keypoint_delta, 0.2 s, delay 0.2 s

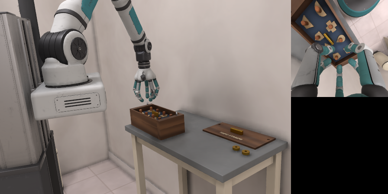R -19 308 1257, 0 100 0, -52 0 85, 54, tips 0 -34 147, 33 -11 147, 21 28 147, -21 29 146, -31 -10 146. Base. Camera 463, -2 24 97, 100 8 0

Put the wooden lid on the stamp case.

R589513457480498474524500523t500492500i507498500m504506500r496505500l491497500 B500500500
